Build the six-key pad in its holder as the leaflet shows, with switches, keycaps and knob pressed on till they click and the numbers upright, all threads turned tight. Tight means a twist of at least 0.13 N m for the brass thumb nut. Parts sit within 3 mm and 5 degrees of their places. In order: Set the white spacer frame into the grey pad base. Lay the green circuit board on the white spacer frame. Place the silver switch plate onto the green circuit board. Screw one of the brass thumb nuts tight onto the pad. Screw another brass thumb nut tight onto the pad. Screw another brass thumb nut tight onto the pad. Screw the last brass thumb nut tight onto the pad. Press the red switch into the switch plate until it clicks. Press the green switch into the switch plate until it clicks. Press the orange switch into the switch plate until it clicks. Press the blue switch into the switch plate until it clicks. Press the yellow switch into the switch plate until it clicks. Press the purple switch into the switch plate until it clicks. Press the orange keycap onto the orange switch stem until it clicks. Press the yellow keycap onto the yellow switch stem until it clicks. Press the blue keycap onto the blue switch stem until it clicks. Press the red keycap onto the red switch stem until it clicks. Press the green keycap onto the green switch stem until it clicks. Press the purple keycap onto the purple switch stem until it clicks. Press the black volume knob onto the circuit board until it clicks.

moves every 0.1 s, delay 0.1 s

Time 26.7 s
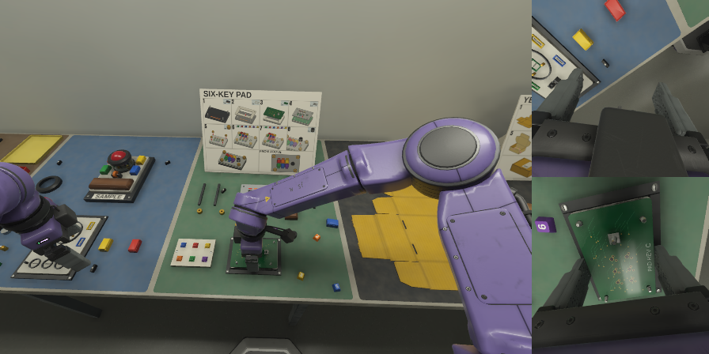C548 R491654315500600500496500400084e560551304 L391623304500600500563500422094e369596228

R500502500
R500503500
hold
R500502500500500500511
hold
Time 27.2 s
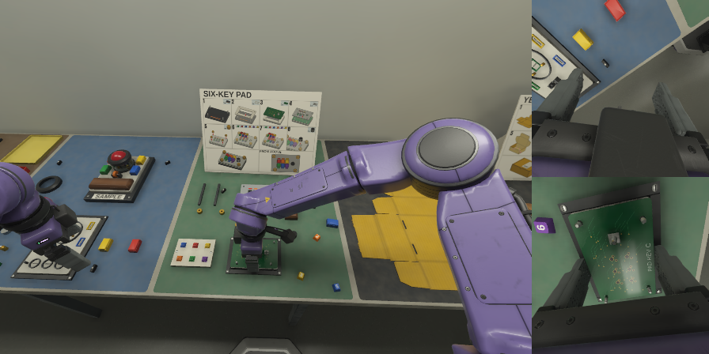C548 R491654315500600500496500400084e559552304 L391623304500600500563500422094e369596228

hold
hold
R500498500
R500488500
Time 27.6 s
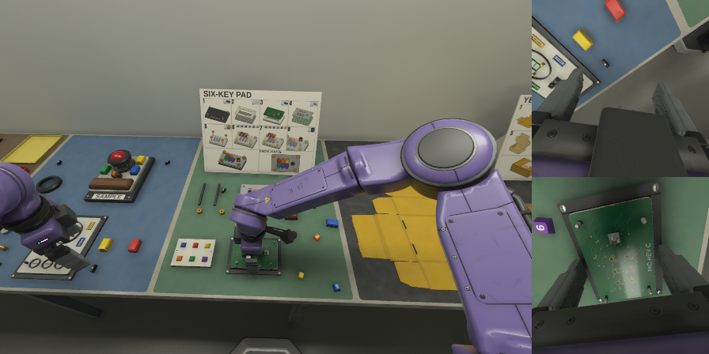C548 R491655315500600500496500400094e559552304 L391623304500600500563500422094e369596228

R500478500
R500471500
R501471500
R500478500
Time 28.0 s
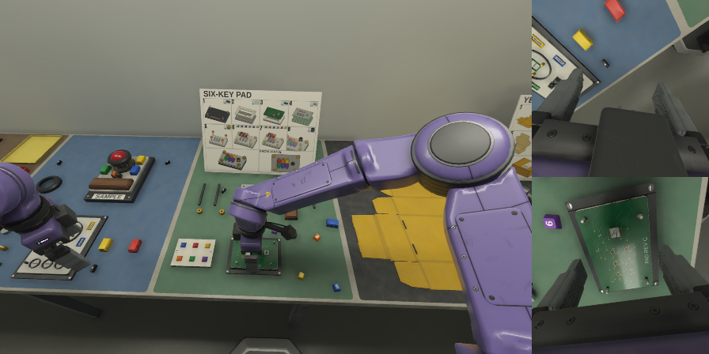C548 R491648315500600500496500400094e561549303 L391623304500600500563500422094e369596228

hold
hold
hold
hold
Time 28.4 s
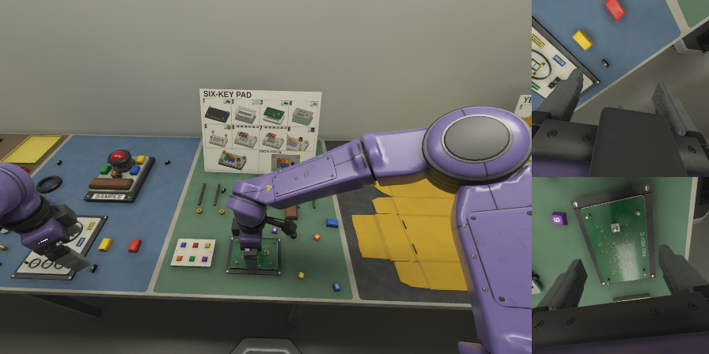C548 R491644315500600500496500400094e562546302 L391623304500600500563500422094e369596228

R512498498500501500500 L509501505500502500500
R525495497500504500500 L520503512500504500500
R545492495500507500500e539484489 L537505522500507500500
R562489493500510500500e553480482 L551507530500509500500
R576487491500512500500e565478473 L563509536500511500500
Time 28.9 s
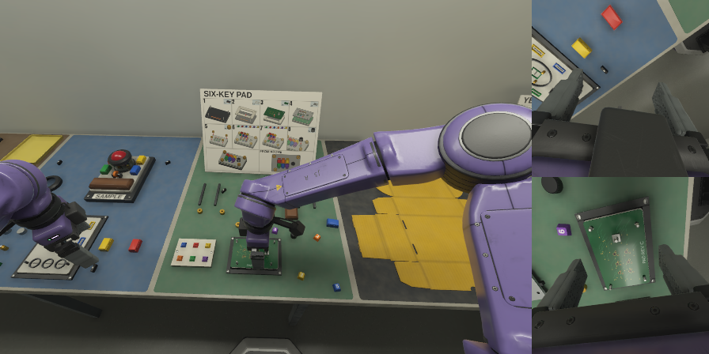C548 R500643314500600500492500400094e572542299 L398624309500600500559500419094e367590236

R584486489500514500500 L568510540501512500500e503398567
R588485488499515500500 L570511543501513500500
R590485487499515500500 L573512545501514499500
R590485488499515499500 L577512546501515499500
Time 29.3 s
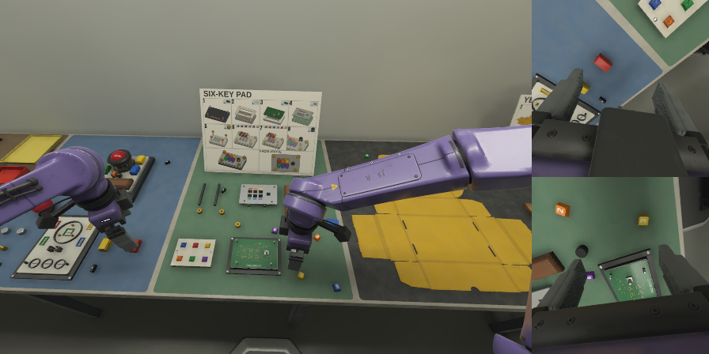C548 R522638311500600501479501402094e590537291 L416627319499600499550500413094e368565252

R590485488499515499500 L579513546501515498500
R589484487500515499500 L579513545501515498500e561477574
R586485487500514499500 L577512543501514498500e560491565
R570488488499511499500 L565510534501512498500e550500550
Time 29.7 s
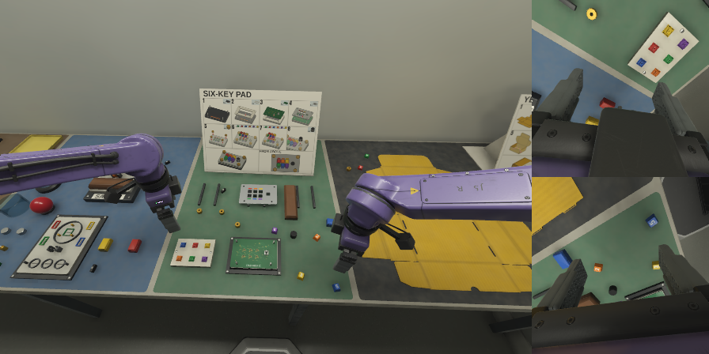C548 R554633308500600501461501408094e619539262 L441631335498600499534499406094e389545283

R552491491499508499500e534531447 L551507526501509498500
R539493493499506499500e526535459 L537506520501507499500
R534494495499505499500e528559462 L530505518501506499500
R533494496500505498500e525592466 L528505516501505499500
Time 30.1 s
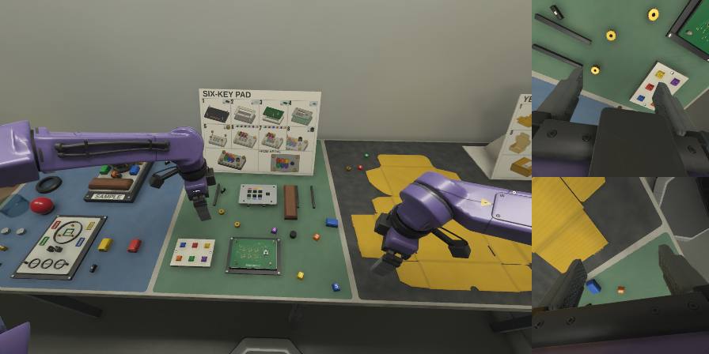C548 R571630305499600501453500412094e629551246 L457634344499600499524500403094e401546293

R536494496500505499500e516624467 L532505518501506499500
R546493494499508499500e502622466 L540505523501507500500
R557492491499512500500e493589459 L548507528500509500500
R567491489498514500500 L556509534500511500500
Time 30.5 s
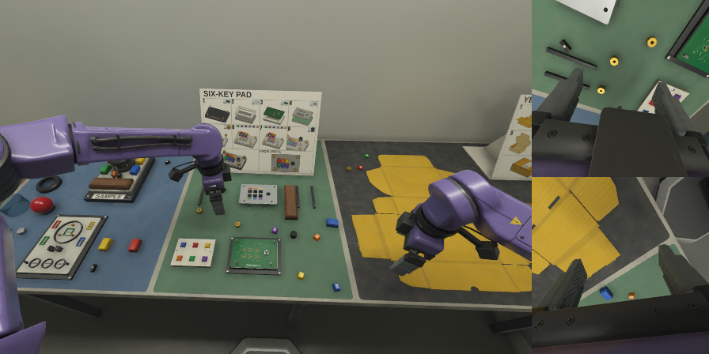C548 R583627304500600501449501414094e632587236 L468635350499600500517500401094e412549300

R573490487498514499500 L563512538500513499500
R567490488499512499500 L564513538501514499500
R555492491499509499500 L560514535501513499500
R537494494499506499500 L549515528501510500500
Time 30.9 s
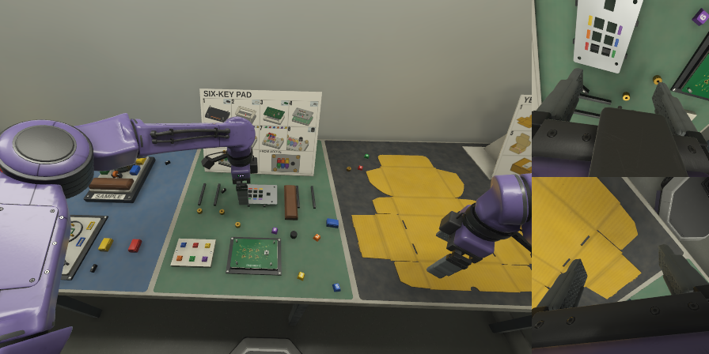C548 R604624301499600501437500422094e630595224 L487639362499600499504499400094e432558308

L537515520
L522512512
R503499499 L511508507
L504503503
